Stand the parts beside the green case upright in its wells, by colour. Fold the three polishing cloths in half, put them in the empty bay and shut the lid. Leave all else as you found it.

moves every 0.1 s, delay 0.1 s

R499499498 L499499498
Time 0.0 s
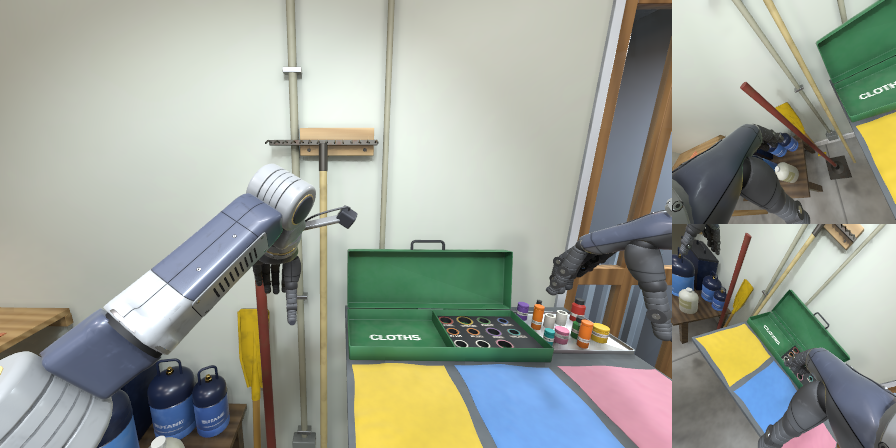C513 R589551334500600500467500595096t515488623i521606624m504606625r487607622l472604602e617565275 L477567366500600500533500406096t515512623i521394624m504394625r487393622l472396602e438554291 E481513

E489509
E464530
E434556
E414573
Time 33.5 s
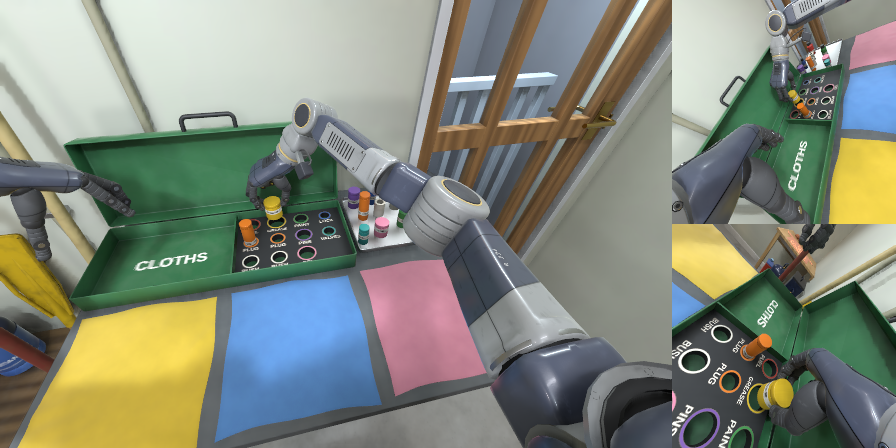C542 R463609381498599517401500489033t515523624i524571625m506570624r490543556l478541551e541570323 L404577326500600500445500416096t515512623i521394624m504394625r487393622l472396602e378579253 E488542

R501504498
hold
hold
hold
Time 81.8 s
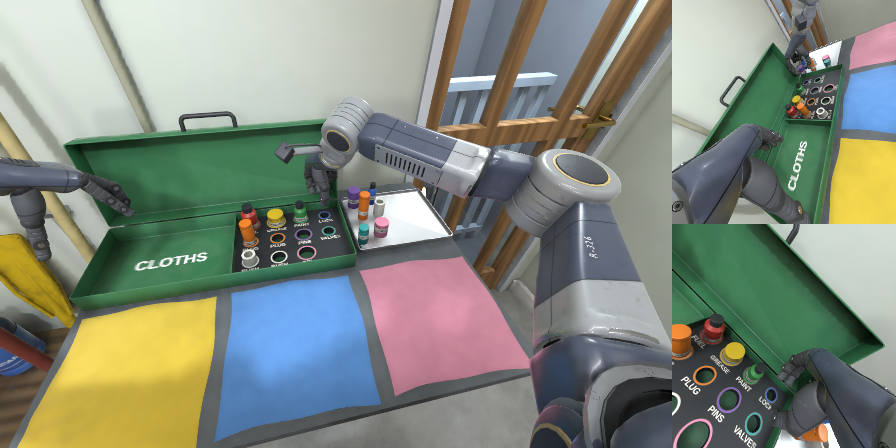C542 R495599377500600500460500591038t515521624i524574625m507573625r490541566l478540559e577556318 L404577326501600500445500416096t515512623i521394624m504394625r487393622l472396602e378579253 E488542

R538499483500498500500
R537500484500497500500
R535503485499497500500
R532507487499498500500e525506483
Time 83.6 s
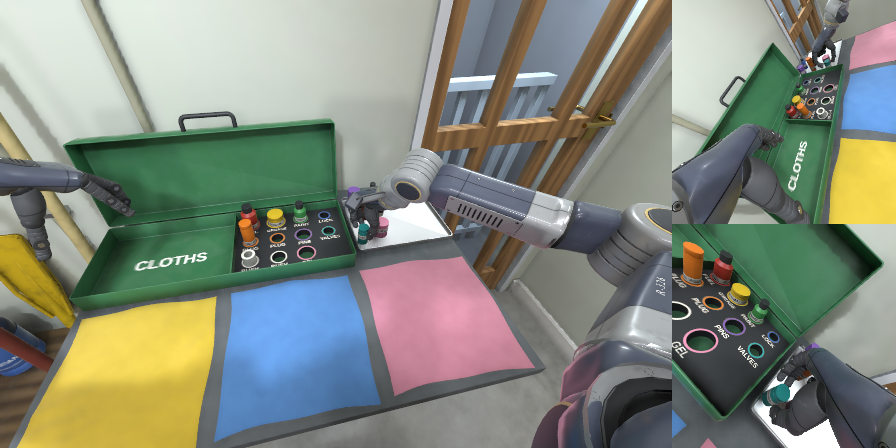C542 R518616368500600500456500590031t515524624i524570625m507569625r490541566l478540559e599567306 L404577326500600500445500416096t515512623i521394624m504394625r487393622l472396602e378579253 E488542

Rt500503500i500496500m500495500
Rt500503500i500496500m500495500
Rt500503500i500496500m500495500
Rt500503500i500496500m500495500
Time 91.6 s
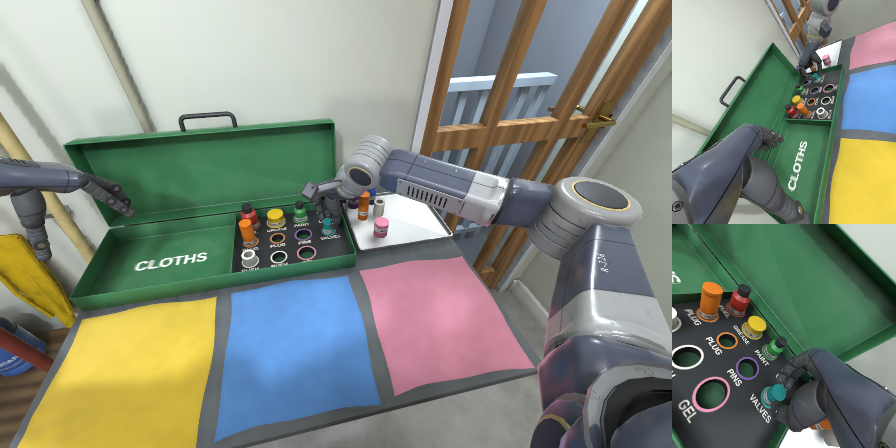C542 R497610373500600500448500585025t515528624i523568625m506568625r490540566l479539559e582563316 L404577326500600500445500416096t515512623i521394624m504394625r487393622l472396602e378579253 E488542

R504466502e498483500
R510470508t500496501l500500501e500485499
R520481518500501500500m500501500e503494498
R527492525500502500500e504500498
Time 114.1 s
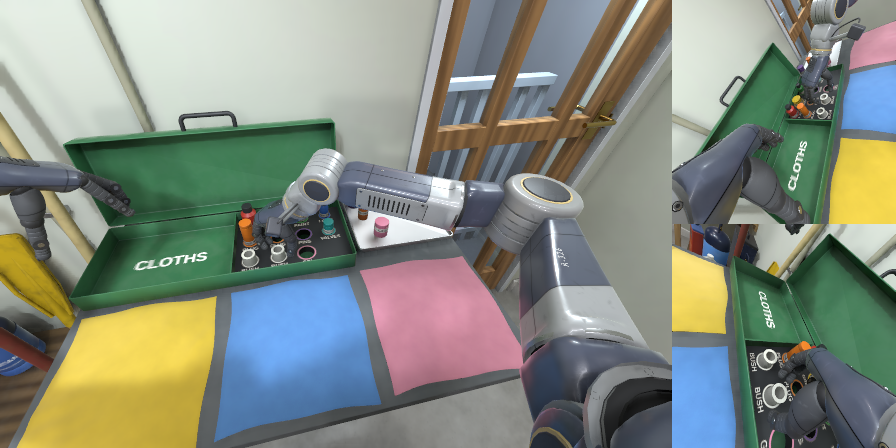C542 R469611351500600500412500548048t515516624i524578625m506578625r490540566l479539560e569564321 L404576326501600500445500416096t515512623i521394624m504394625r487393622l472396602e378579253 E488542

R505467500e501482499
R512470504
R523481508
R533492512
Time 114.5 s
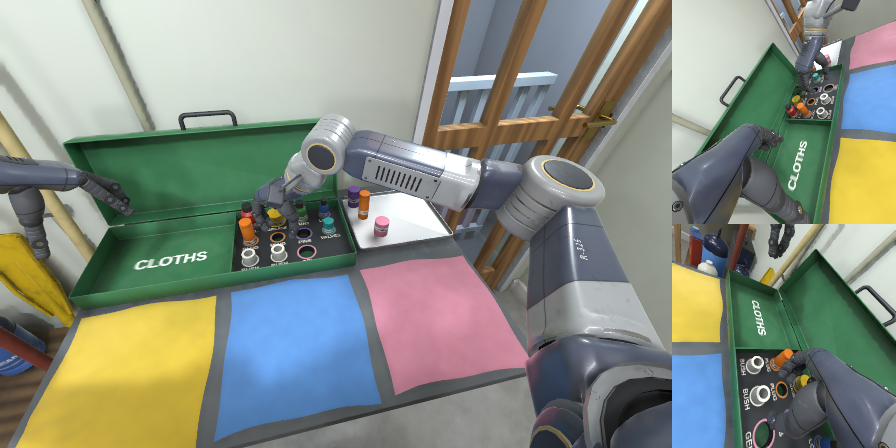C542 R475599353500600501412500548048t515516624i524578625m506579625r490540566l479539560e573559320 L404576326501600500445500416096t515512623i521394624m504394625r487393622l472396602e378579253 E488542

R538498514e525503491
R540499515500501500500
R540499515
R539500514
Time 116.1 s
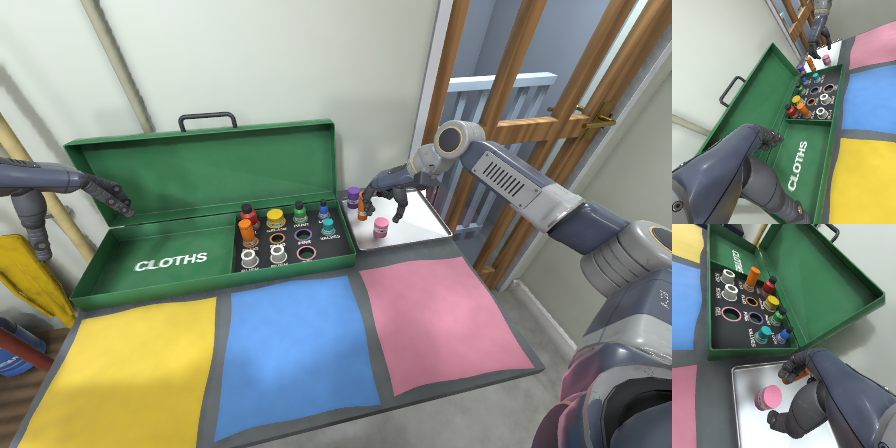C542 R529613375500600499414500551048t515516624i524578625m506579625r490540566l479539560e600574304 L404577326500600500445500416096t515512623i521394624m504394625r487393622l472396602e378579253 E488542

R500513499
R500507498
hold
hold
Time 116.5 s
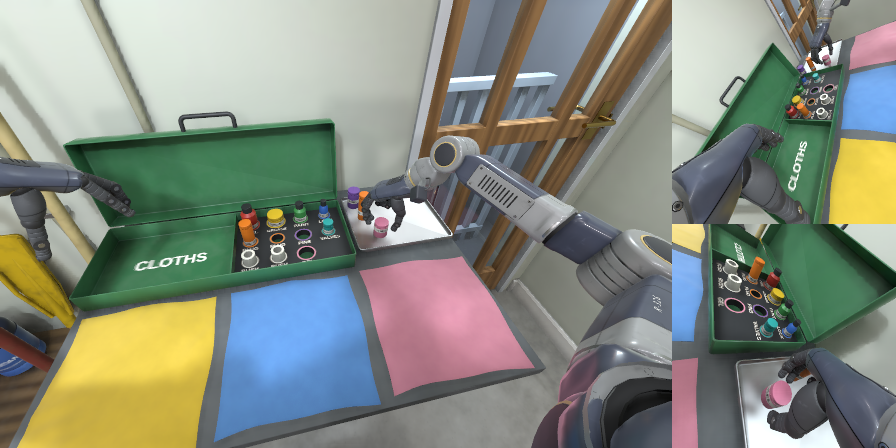C542 R529617375500600499414500551048t515516624i524578625m506579625r490540566l479539560e600576303 L404577326500600500445500416096t515512623i521394624m504394625r487393622l472396602e378579253 E488542

hold
hold
hold
R500499500
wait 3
Rt500507500i500495500m500495500
hold
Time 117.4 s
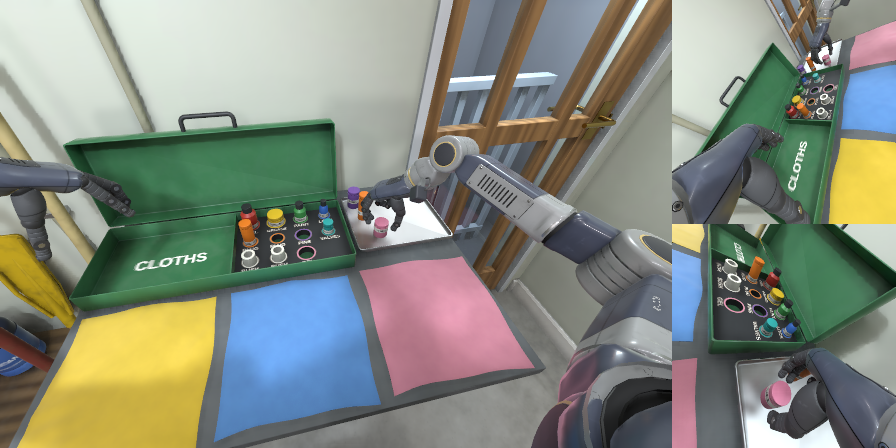C542 R529617375500600499414500551048t515516624i524578625m506578625r490540566l479539560e600576304 L404577326500600500445500416096t515512623i521394624m504394625r487393622l472396602e378579253 E488542

Ri500495500
Rt500505500i500495500m500496500
Ri500496500m500496500
Rt500504500i500495500m500496500
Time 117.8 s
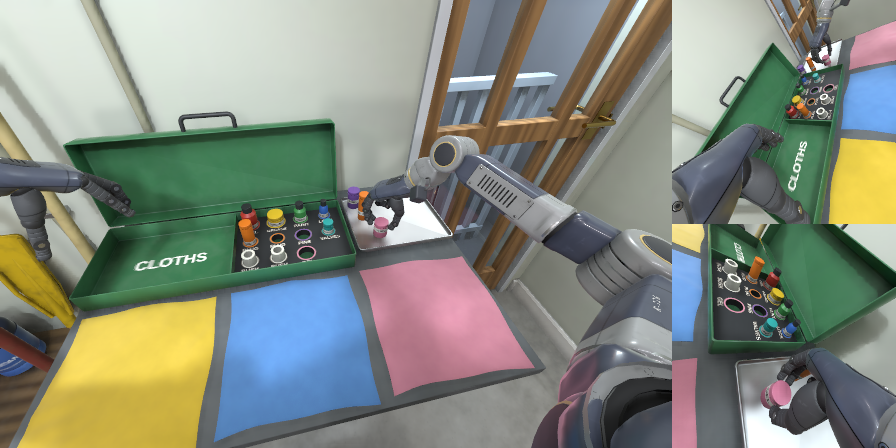C542 R529617375500600500414500551034t515523625i524571625m506572625r490540566l479539560e600576304 L404577326500600500445500416096t515512623i521394624m504394625r487393622l472396602e378579253 E488542

Rt500499500i499500500m500496500
Ri500501500m500496500
Rm500496500
Rt501506499i500497500m500499500
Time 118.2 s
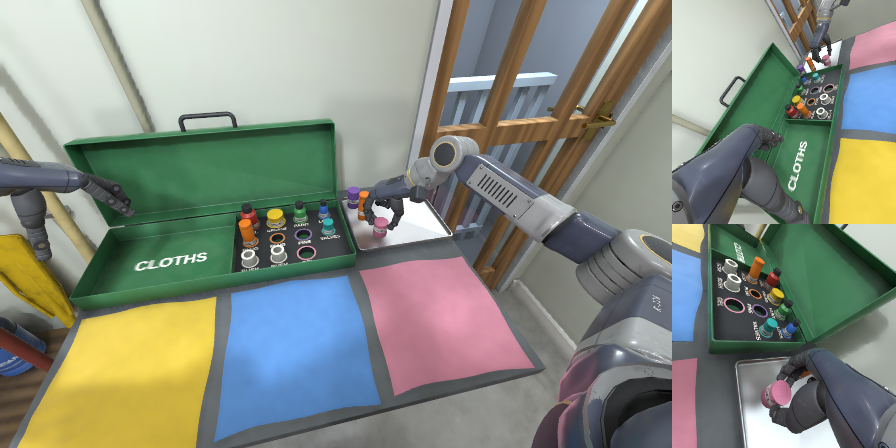C542 R529617375500600500414500551032t515522625i524571625m506568625r490540566l479539560e600576304 L404577326500600500445500416096t515512623i521394624m504394625r487393622l472396602e378579253 E488542

Rt501512498i499494499m500498499r500500498l500500498
Rt501511498i499495499m500499499r500500497l501500497
Rm500497499
Rt500510498i500495499m500496499r500500497l501501497
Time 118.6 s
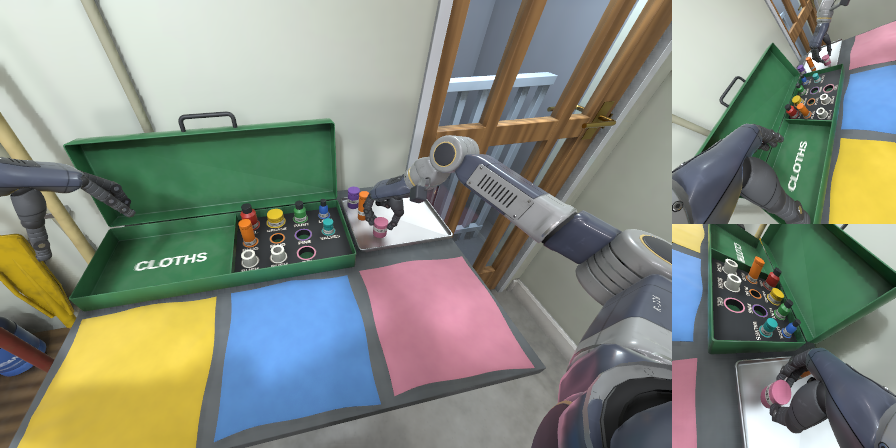C542 R529617375500600500414500551029t515525624i524570625m506568625r490540564l479539557e600576304 L404577326500600500445500416096t515512623i521394624m504394625r487393622l472396602e378579253 E488542

Rt500512497i500493498m500495498r500500497
Rl500500498
Rt501512497i499493499m500494498r500500497l500500498
R500497499l500500498
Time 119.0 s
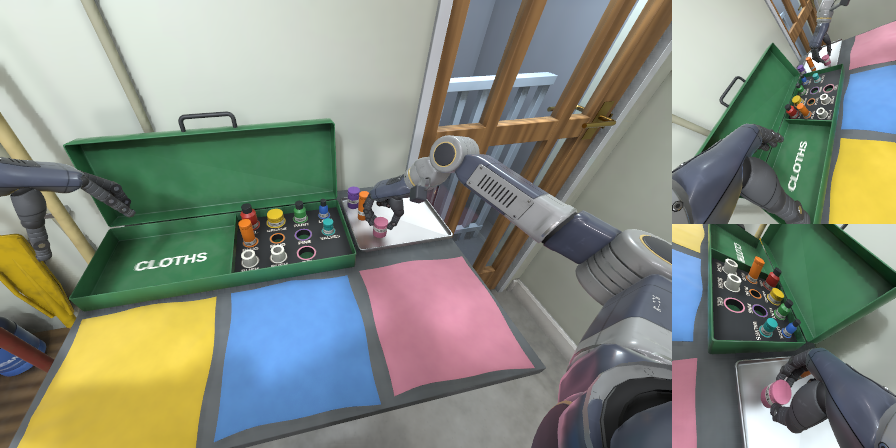C542 R529617375500600500414500551028t514525624i524569625m506568625r490540561l479540555e600576304 L404577326500600500445500416096t515512623i521394624m504394625r487393622l472396602e378579253 E488542

R500494499
R500488499r500501498l500501498
R500481498
R499474498
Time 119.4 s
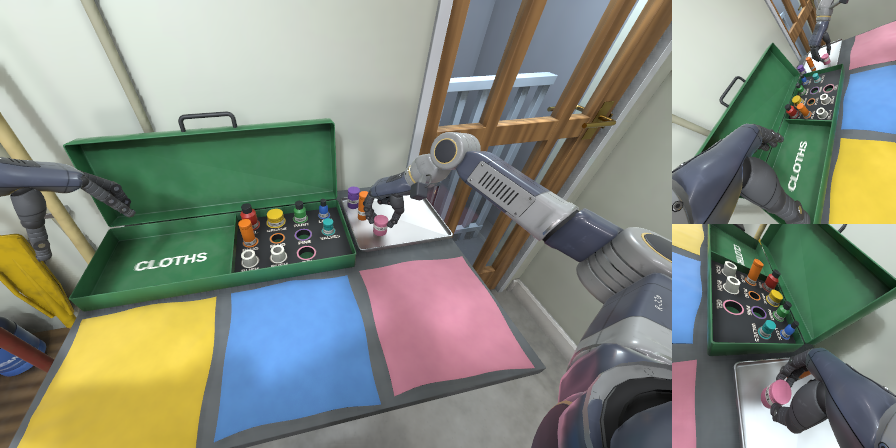C542 R529613375500600500414500551028t514526624i524569626m506568625r490541558l479540552e600574304 L404577326500600500445500416096t515512623i521394624m504394625r487393622l472396602e378579253 E488542

R497468497r499501499l500501499e498482504
R490471494500499500500e496483505
R480482489e494488506
R471491486500499500500t502512497r500501499e492493507
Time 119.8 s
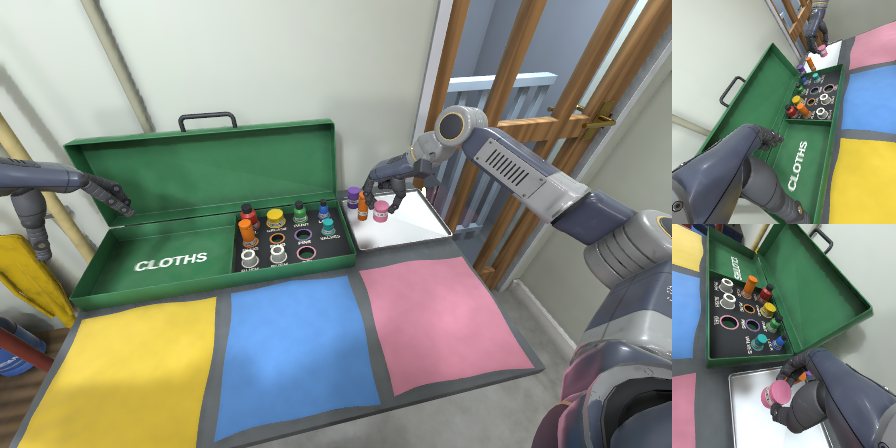C542 R526601373500600500413500550028t514525624i524569626m506568625r490542557l478542551e598568306 L404577326500600500445500416096t515512623i521394624m504394625r487393622l472396602e378579253 E488542

R466497484500498500500e488495510
R465499483500498500500e487497510
R464500482e487495510
R464500481500498501500
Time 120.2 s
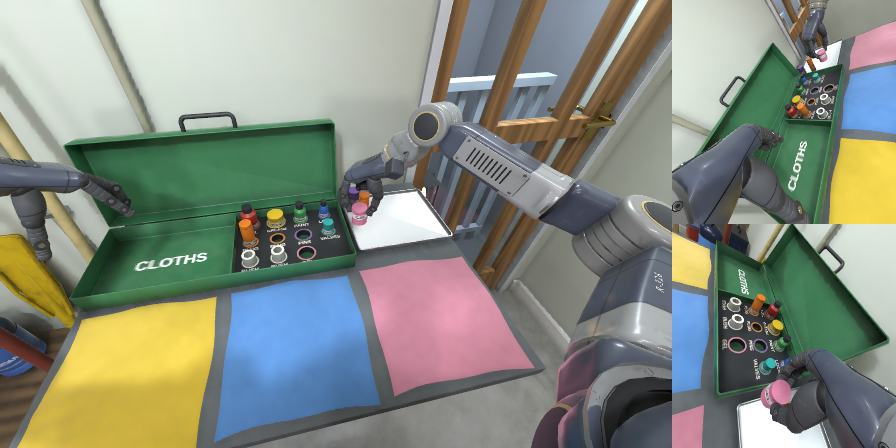C542 R511600367500600500412500548028t515525624i524569626m506568625r490542556l478542551e593565310 L404577326500600500445500416096t515512623i521394624m504394625r487393622l472396602e378579253 E488542

R464499482
R464499482501498500500
R465499482e479493512
R469503484500499500500e481493510
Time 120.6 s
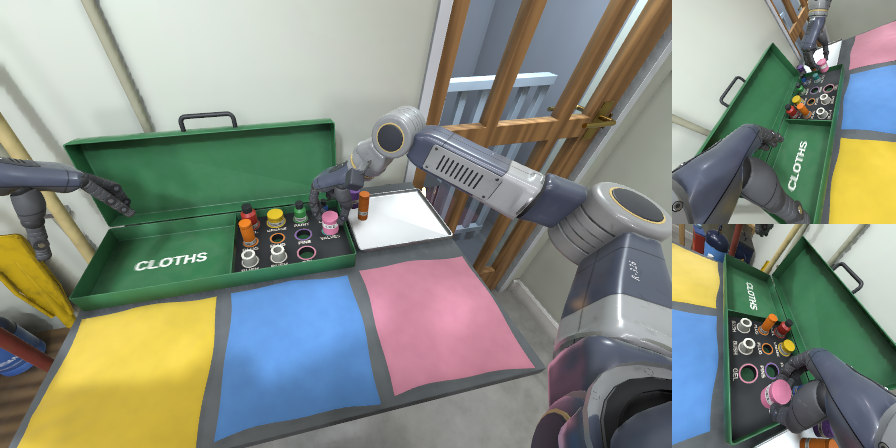C542 R494600359500600500411500545028t515525624i524569626m506568625r490542556l478542551e586563315 L404577326500600500445500416096t515512623i521394624m504394625r487393622l472396602e378579253 E488542

R475510487500499501500
R484517491500499501500
R493520496
R499519498
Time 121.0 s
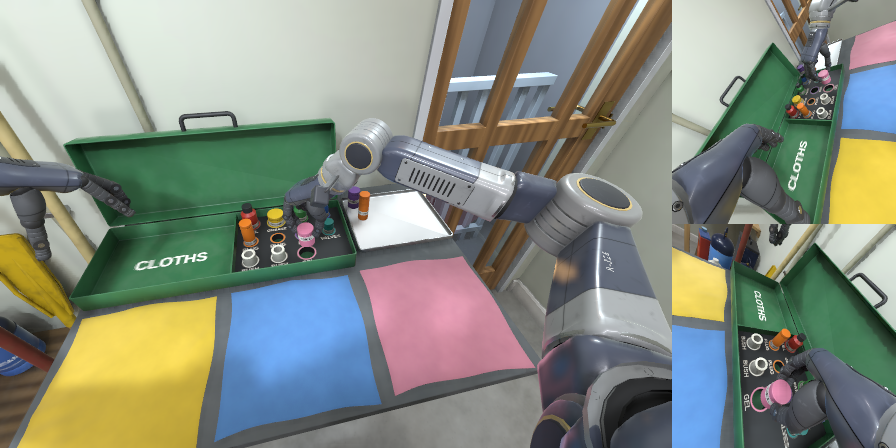C542 R485606354500600500410500544028t515525624i524569626m506568625r490542556l478542551e581565317 L404577326501600500445500416096t515512623i521394624m504394625r487393622l472396602e378579253 E488542

R501513499
R502506499
hold
R501500499
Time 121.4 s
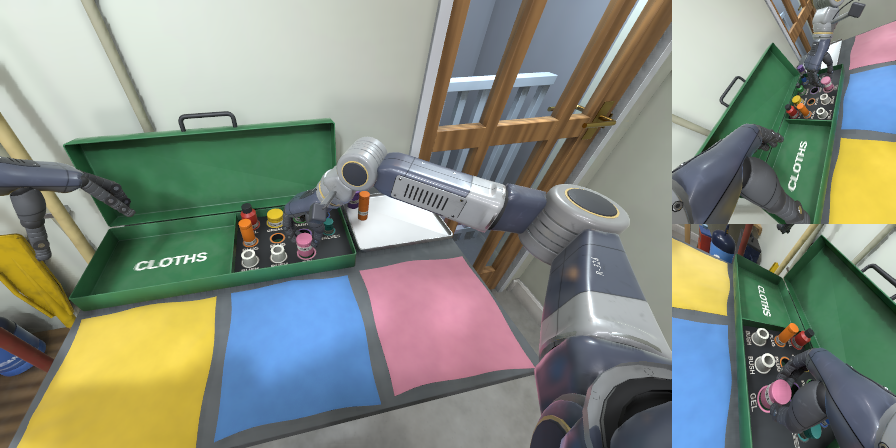C542 R484611354500600500410500544028t515525624i524569626m506568625r490542556l478542551e582567317 L404577326500600500445500416096t515512623i521394624m504394625r487393622l472396602e378579253 E488542

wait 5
R501499500
R501500501499500501500
R501500501
R502500500
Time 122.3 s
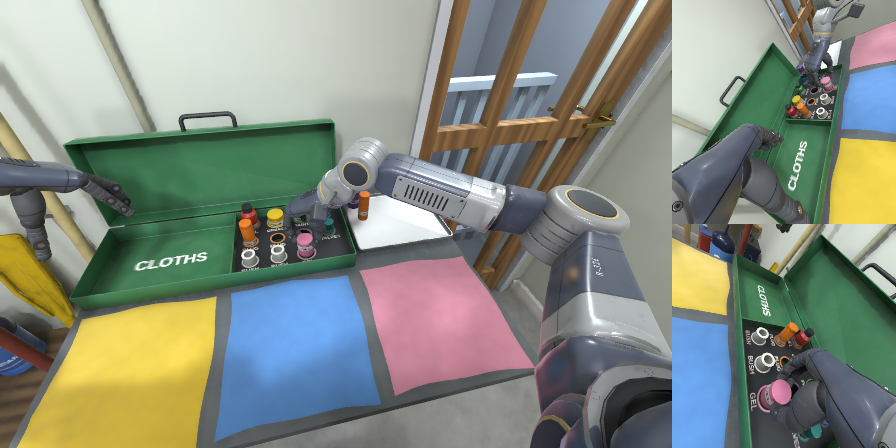C542 R484611355499600499410499544028t515525624i524569626m506568625r490542556l478542551e582568317 L404577326500600500445500416096t515512623i521394624m504394625r487393622l472396602e378579253 E488542

R501501499
R501503499
R501503499
R501503499
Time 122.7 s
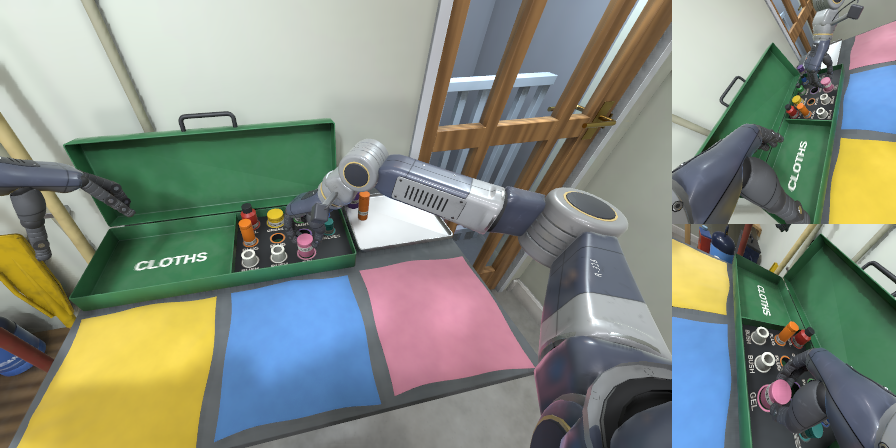C542 R485612355499600499410499544028t515525624i524569626m506568625r490542556l478542551e582569317 L404577326500600500445500416096t515512623i521394624m504394625r487393622l472396602e378579253 E488542

R501504499e500500500
R501504499t500511498i499492498r500501500e500500500
R501503500e500501500
R500504500
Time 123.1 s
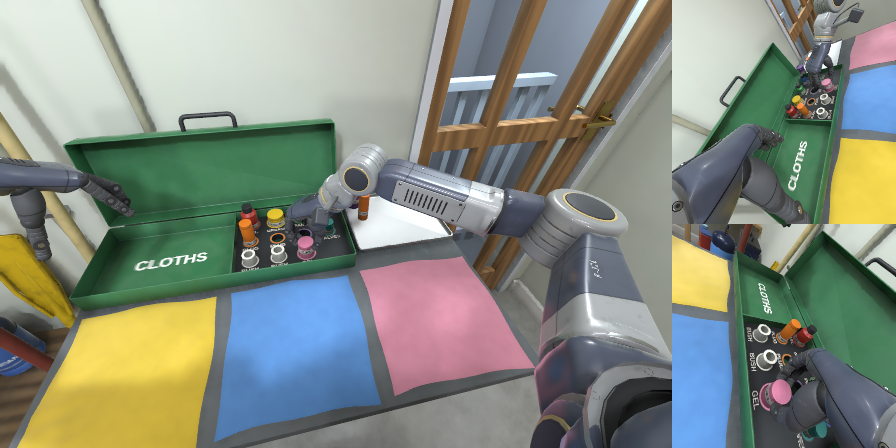C542 R485614355499600499410499544029t515525624i524569626m506568625r490543556l478542551e582569317 L404577326500600500445500416096t515512623i521394624m504394625r487393622l472396602e378579253 E488542

R500504499
R501504498
R501503499
R501502499t502513497i499494498
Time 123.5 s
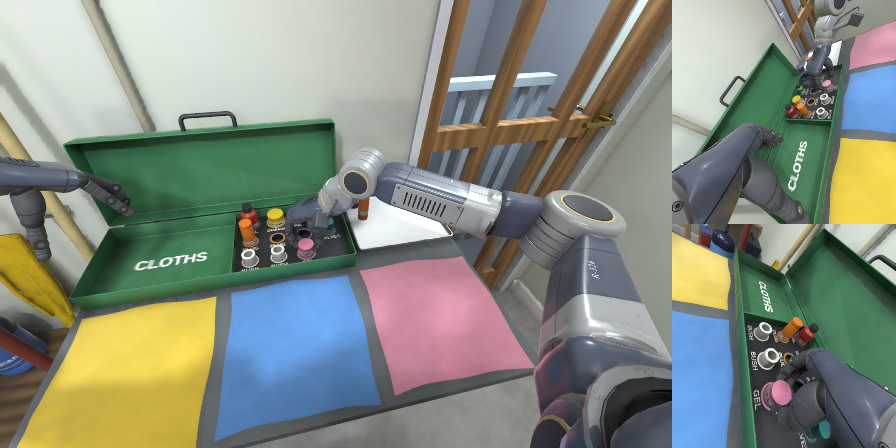C542 R485616355499600499410499544029t514525624i524569625m506567625r490543556l478542551e582570317 L404576326501600500445500416096t515512623i521394624m504394625r487393622l472396602e378579253 E488542

R501501499
R501501499
R501501499
hold
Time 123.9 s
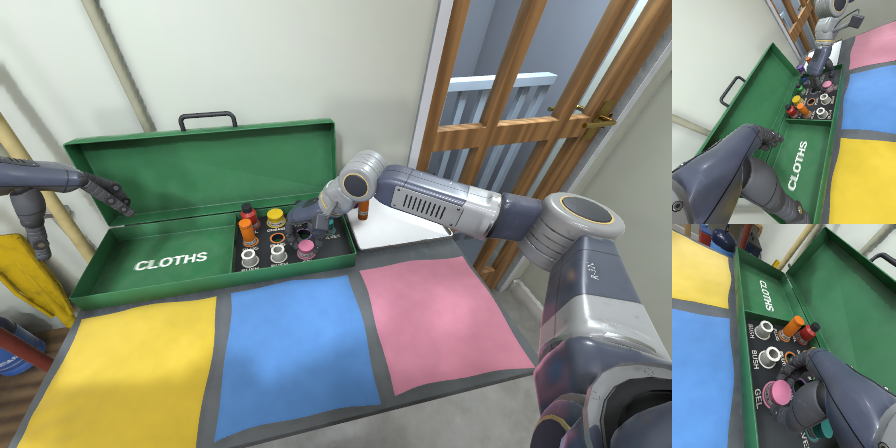C542 R485617355499600499410499544028t515525624i524569625m506567625r490543556l478542551e582570317 L404576326500600500445500416096t515512623i521394624m504394625r487393622l472396602e378579253 E488542

hold
Rt500506499i499496499m500498499
Rt500499500i500499500m500499500
Rt500498500i500501500m500501500
Rt500497500i500503500m500503500
Rt500497500i500504500m500504500
Rt500496500i500505500m500505500r500499502l500499501
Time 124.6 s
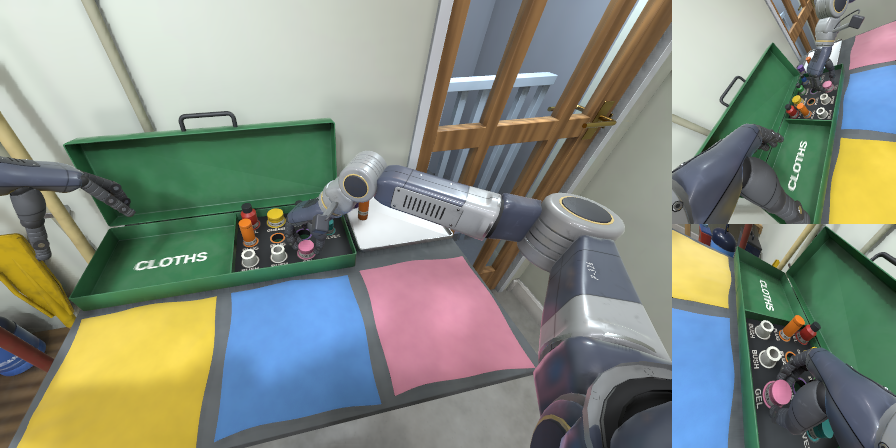C542 R485617355499600499410499544035t515522624i524572625m506571625r490543556l478542551e582571317 L404576326501600500445500416096t515512623i521394624m504394625r487393622l472396602e378579253 E488542

Ri500502500r500500504l501497503
Rr500498506l500498505
Rm500501500r500499503l500499503
Rr500500502l500500502
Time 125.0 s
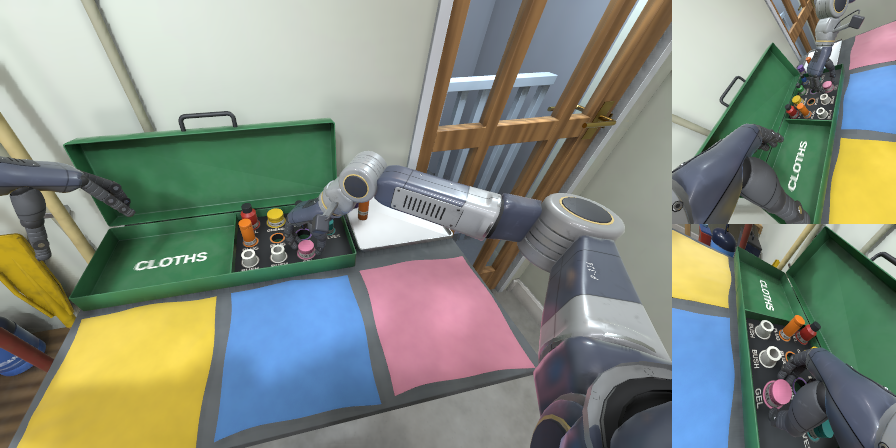C542 R485617355499600499410499544041t514519624i524574625m506574625r490542562l478539556e582571317 L404576326500600500445500416096t515512623i521394624m504394625r487393622l472396602e378579253 E488542

Rr500500502l501500502
hold
Rr500500502
Rr500500502l500500502
hold
R500498499r500499501l500500502
R500494499r500499501
R501488499
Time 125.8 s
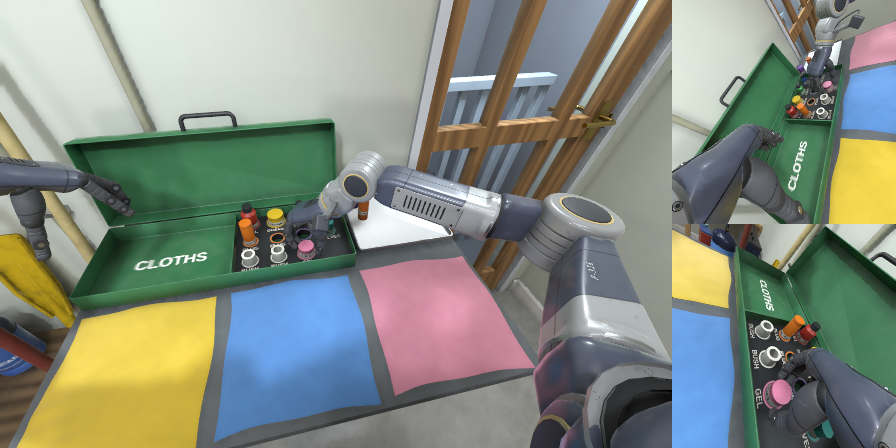C542 R484616355499600499410499544041t514519624i524574625m506574625r490541565l479539559e582570317 L404576326500600500445500416096t515512623i521394624m504394625r487393622l472396602e378579253 E488542

R501481499
R501473499
R502465500e498482502
R506467505e499483500
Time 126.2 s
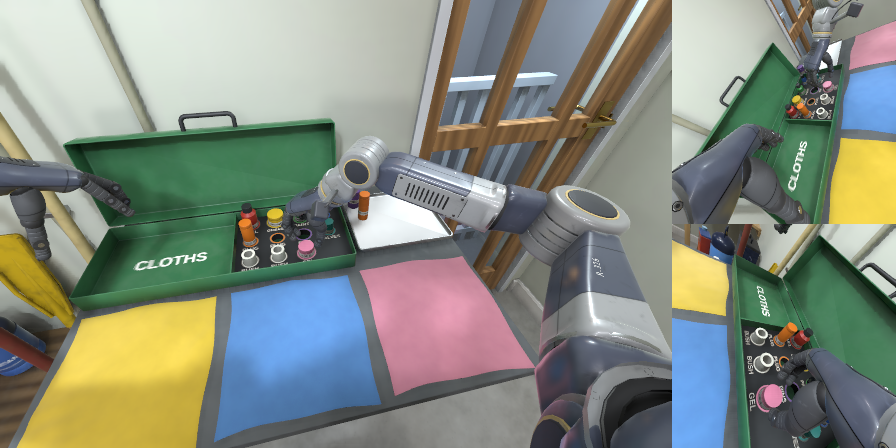C542 R485607355499600499410499545041t514519624i524574625m506574625r490540566l479539560e581565317 L404577326501600500445500416096t515512623i521394624m504394625r487393622l472396602e378579253 E488542

R513477512500501500500e502491499
R521487520500502500500e504497498
R527495526500503500500e508500496
R530499528500503500500
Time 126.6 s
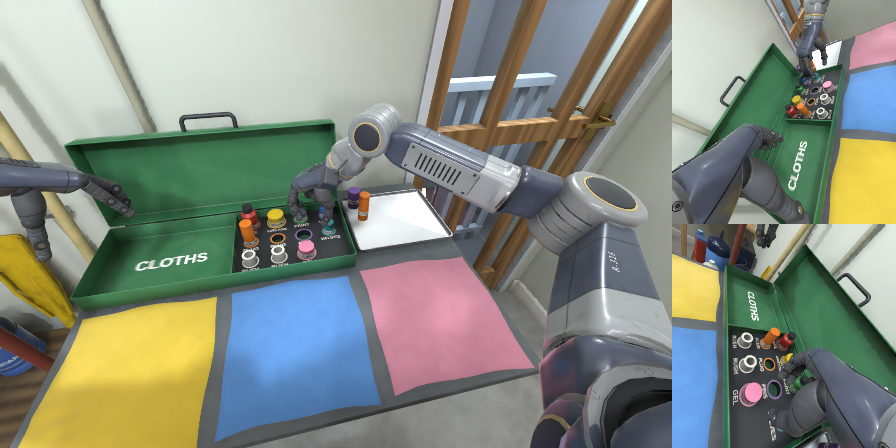C542 R491598362499600499411499546041t514519624i524574625m506574625r490540566l479539560e584562316 L404577326501600500445500416096t515512623i521394624m504394625r487393622l472396602e378579253 E488542

R530499529500503500500
R529500528500503499500
R529500528501503499500
R529500528501503499500e500499500 Le500500500
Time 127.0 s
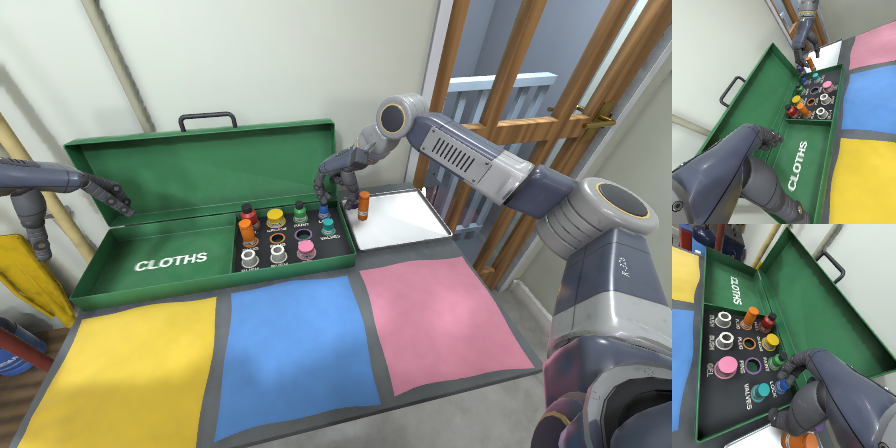C542 R504598375499600499414500550041t514519624i524574625m506574625r490540566l479539560e586564315 L404577326500600500445500416096t515512623i521394624m504394625r487393622l472396602e378579253 E488542

R529499528501503500500e498498502
R526502526501503500500e496502503
R522510521e496506502
R515516514500501499500e496507502
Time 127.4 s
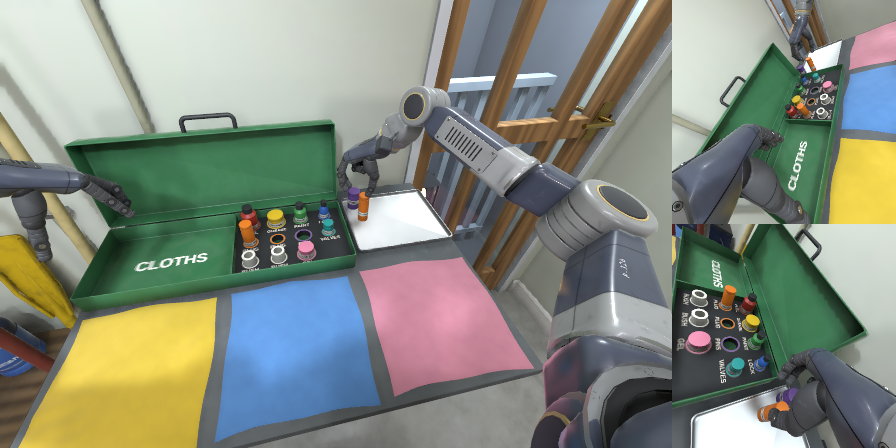C542 R516599387500600500416500554041t514519624i524574625m506574625r490540566l479539560e585565315 L404577326500600500445500416096t515512623i521394624m504394625r487393622l472396602e378579252 E488542

R506520506
R501519500501501500500
R501513498
R501506498
